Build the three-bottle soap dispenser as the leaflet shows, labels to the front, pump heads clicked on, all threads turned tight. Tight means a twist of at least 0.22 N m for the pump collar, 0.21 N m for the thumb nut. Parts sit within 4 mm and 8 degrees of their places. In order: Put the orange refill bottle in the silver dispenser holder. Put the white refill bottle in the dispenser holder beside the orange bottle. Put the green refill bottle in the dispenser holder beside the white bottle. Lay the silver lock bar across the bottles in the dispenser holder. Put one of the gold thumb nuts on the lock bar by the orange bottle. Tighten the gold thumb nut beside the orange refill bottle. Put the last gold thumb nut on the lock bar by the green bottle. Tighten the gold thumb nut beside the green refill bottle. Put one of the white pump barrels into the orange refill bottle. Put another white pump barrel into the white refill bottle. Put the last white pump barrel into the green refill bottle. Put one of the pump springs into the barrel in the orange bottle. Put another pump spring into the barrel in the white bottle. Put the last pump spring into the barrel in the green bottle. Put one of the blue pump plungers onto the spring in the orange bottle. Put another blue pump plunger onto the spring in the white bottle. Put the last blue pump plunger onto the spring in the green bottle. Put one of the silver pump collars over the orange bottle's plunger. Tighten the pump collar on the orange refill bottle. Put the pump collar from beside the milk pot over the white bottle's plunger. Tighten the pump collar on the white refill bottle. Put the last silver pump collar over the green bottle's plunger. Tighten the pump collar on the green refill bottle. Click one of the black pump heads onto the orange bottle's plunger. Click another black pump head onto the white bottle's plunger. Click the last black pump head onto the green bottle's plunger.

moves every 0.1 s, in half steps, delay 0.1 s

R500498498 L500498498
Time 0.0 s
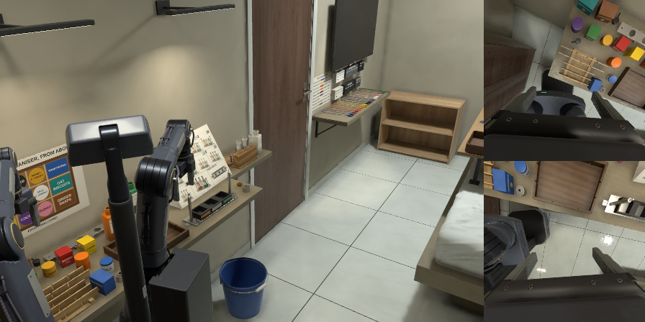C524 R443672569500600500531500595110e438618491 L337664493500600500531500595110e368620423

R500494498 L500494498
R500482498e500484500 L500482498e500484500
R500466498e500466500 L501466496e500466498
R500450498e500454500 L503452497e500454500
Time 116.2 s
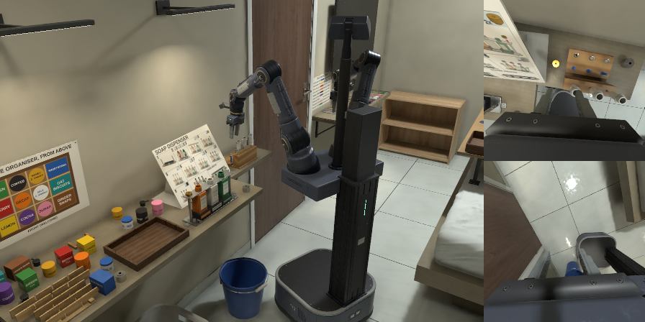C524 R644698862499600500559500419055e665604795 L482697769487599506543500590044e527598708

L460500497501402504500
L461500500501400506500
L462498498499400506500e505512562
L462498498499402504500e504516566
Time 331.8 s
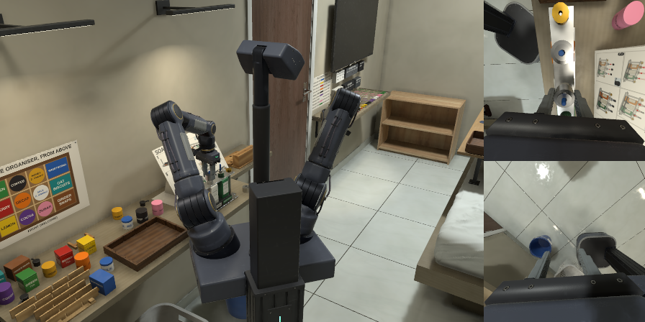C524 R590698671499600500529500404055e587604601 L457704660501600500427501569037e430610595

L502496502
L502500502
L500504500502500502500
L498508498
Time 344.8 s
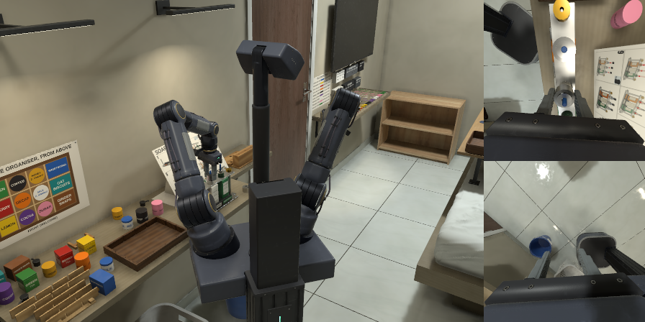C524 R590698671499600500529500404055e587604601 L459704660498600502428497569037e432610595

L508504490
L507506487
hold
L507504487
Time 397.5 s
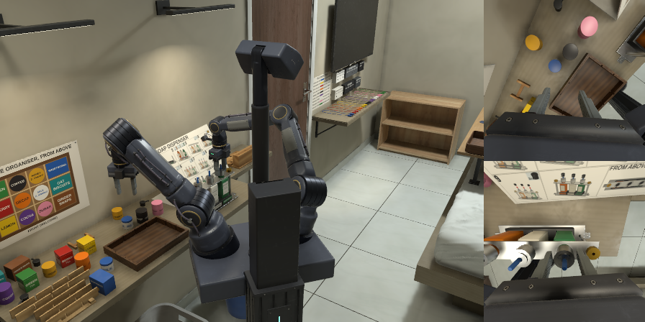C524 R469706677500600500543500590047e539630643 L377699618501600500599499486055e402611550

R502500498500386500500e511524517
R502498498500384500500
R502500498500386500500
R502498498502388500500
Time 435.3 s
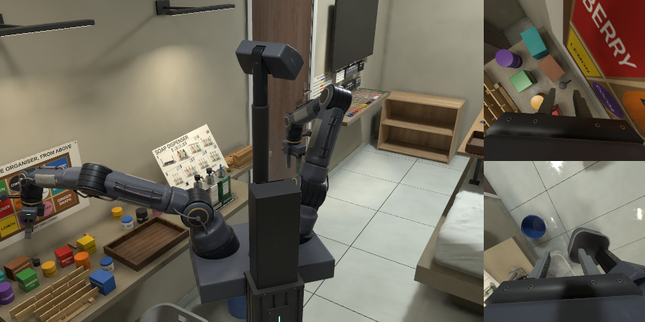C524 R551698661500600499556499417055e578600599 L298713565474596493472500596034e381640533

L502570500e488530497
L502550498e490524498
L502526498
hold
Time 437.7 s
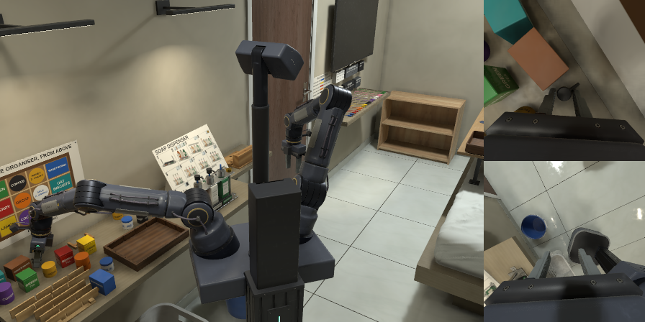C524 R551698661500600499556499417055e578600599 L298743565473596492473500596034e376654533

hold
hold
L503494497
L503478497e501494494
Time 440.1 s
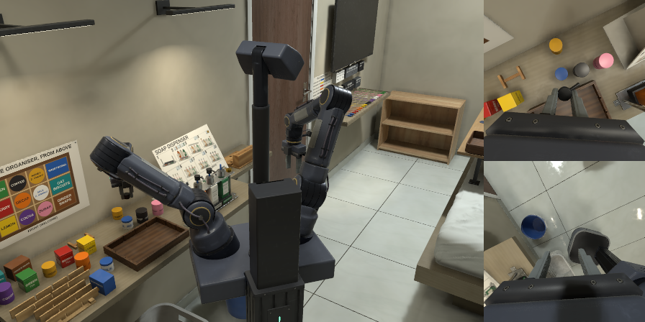C524 R551698661500600499556499417055e578600599 L379702620490596525594501535024e397619531

L617470573500560498500e471520551
L617468573500560498500e470522561
L614470570500558498500e472526572
L616470568500560500500e473530584
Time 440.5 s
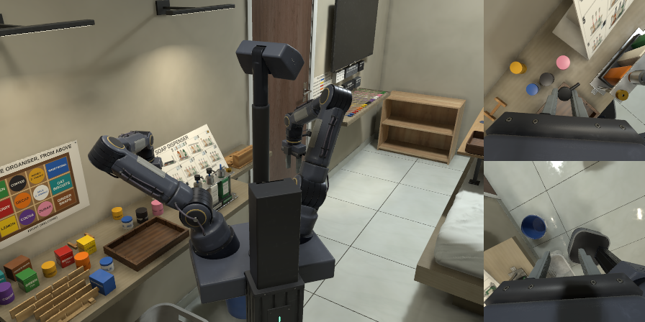C524 R551698661500600500556500417055e578600599 L402696635501596527600501494024e391622541

L612470567500558500500e479532596
L612470567500558498500e488530604
L612470567500558498500e500532613
L614468568500558500500e511534619
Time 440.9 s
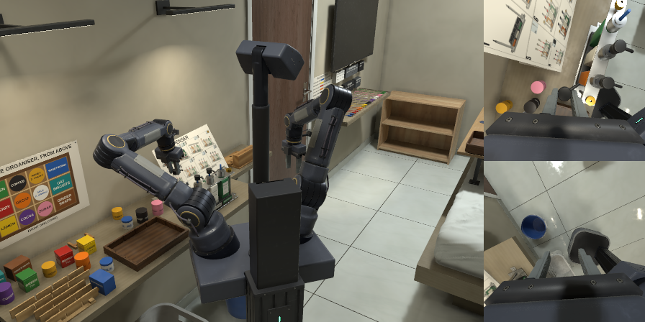C524 R551698661500600500556500417055e578600599 L425690649512596523589500454024e387628561

L614468568502558500500e524534624
L614470568502558498500e539532623
L611472565500558498500e554530620
L613470565500560500500e570530622
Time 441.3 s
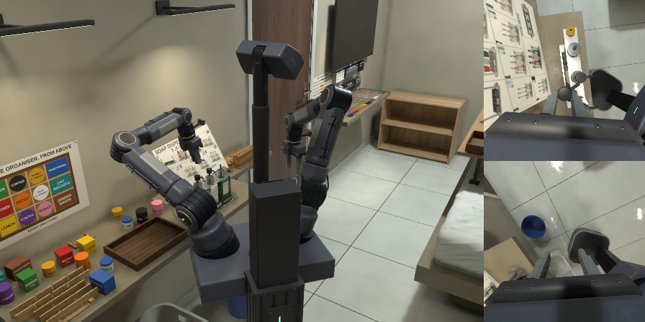C524 R551698661500600500556500417055e578600599 L448684664521596516562499422024e392634585

L607476562502556500500e580528612
L582510546502542500500
L557544531502528500500
L526556514500514498500
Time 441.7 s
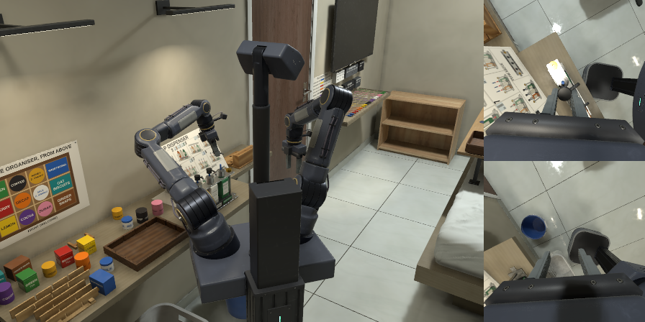C524 R551698661500600499556500417055e578600599 L467683675525596507531499405024e406640607

L507548504
L498528498
hold
hold
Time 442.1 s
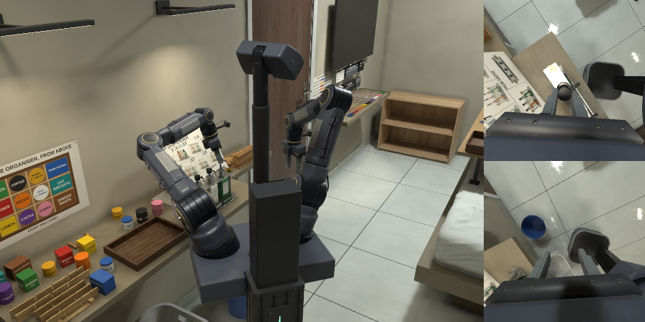C524 R551698661500600500556500417055e578600599 L469692677526596507527499404024e407645611

hold
hold
L498498498
L497498497
L497500497
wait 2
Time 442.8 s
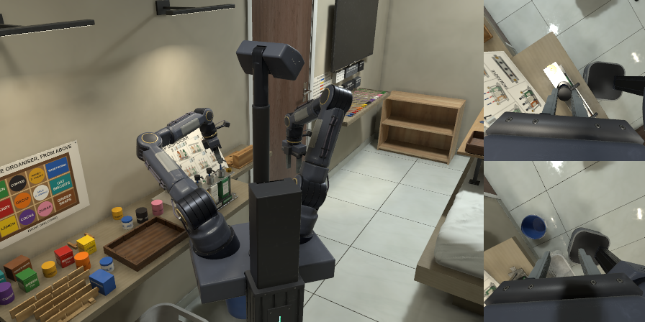C524 R551698661500600499556500417055e578600599 L469692677526596507527499404024e407645610

hold
L498500498502500500500
L498504498
L498506498
L498510498
L498510498
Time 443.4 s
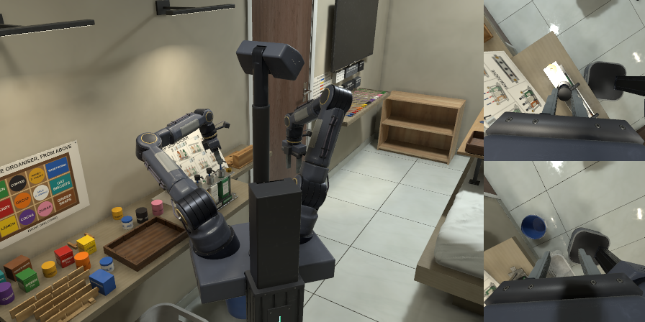C524 R551698661500600499556500417055e578600599 L469693676526596507527500404024e406645610

L500512498
L500512498
L498514498
L500498498500500500500
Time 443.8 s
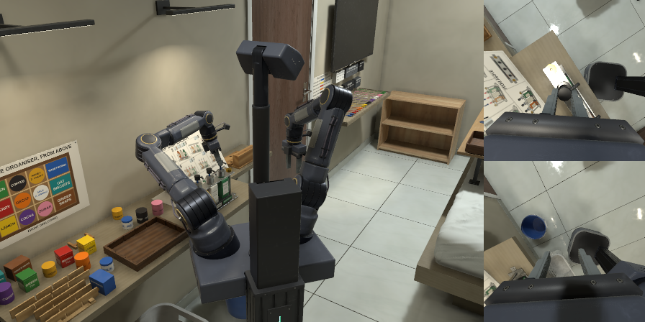C524 R551698661500600500556500417055e578600599 L469695677527596508527500404024e406646610

L498496498
L500496498
hold
hold
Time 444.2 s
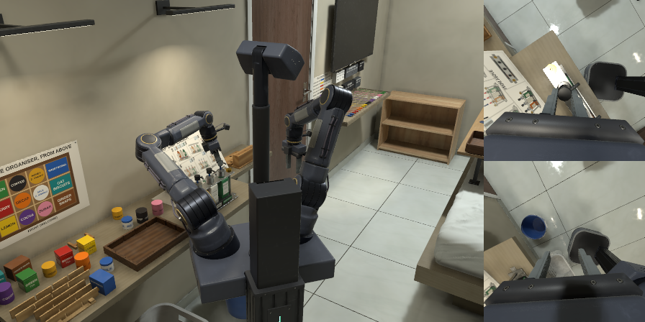C524 R551698661500600499556500417055e578600599 L469695677527596508527500404024e406646610

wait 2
L498502498
L498506498
L498510498
L500514498
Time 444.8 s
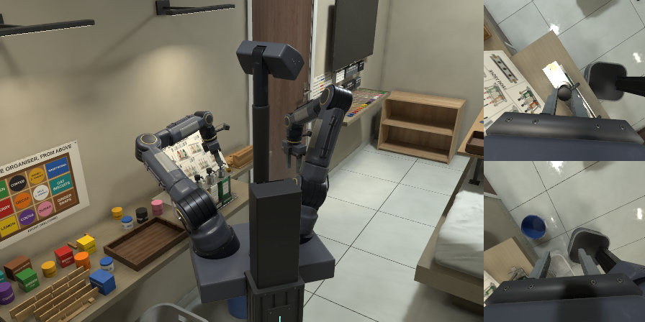C524 R551698661500600499556500417055e578600599 L469695677527596508527500404024e406646610

L498518498
L498520498500498502500
hold
hold
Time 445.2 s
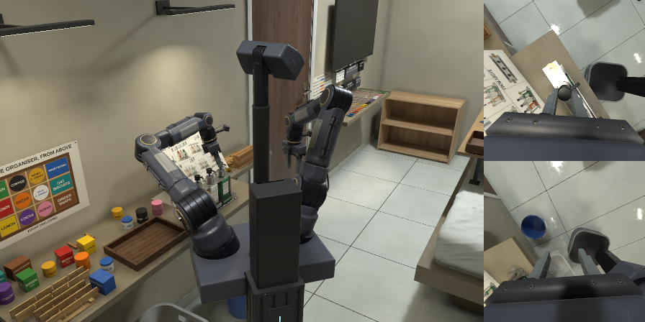C524 R551698661500600499556500417055e578600599 L469697677527596508528501404024e405647610

hold
L499506496500500502515
L499500496
L501484496
L501466494498500502540
L502442474499502506535
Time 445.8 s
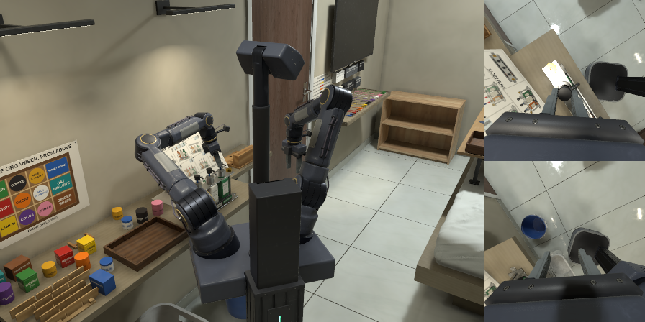C524 R551698661500600499556500417055e578600599 L469696676526596508528500404031e406646610

L500434445497502512500e501458476
L500448408496500520500e494448462
L499468383493498523500e492444453
L499480373492500527500e497442450
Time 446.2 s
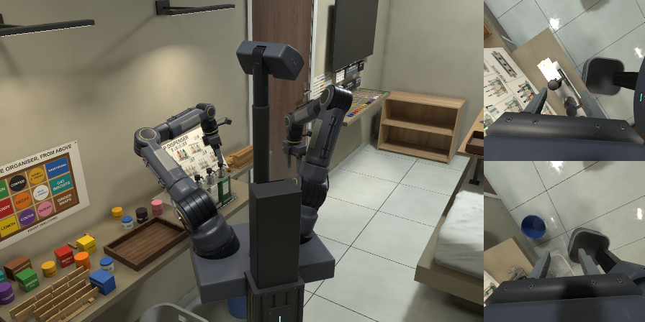C524 R551698661500600499556500417055e578600599 L469685667519598506528501404066e406637605

L498484385491500525500e503450458
L501486410492500519500e505462468
L501490441495500511500e505476479
L501496469497500505500e502490490
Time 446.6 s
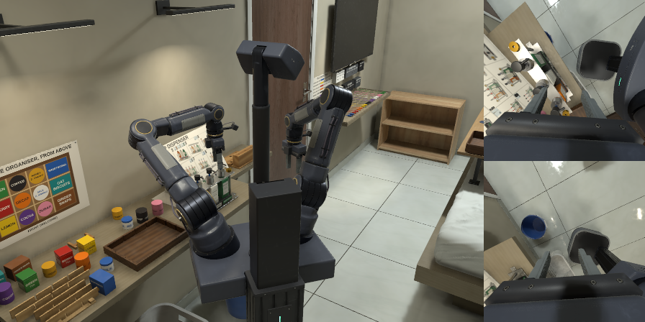C524 R551698661500600499556500417055e578600599 L469681644502600502528501404066e406627595

Le502498498
hold
hold
hold
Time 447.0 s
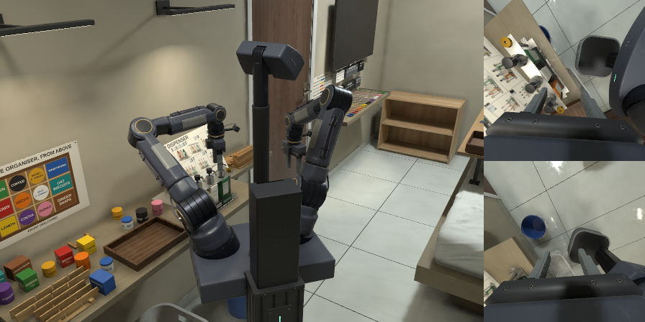C524 R551698661500600499556500417055e578600599 L469681640500600500528500404066e406625594

hold
hold
hold
hold
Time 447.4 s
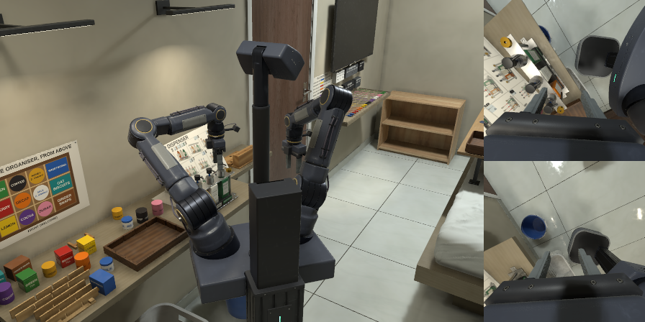C524 R551698661500600499556500417055e578600599 L469681640500600500528500404066e406625594

hold
hold
hold
hold
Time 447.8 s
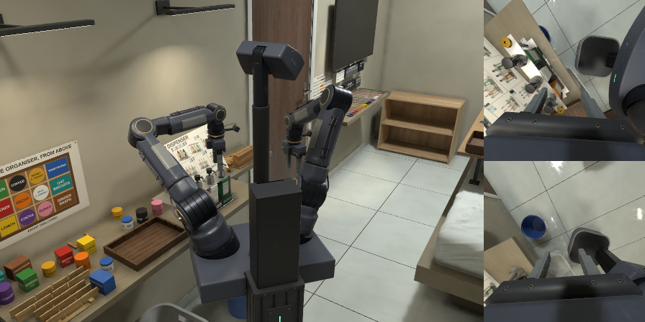C524 R551698661500600499556500417055e578600599 L469681641500600500528500404066e406625594

done
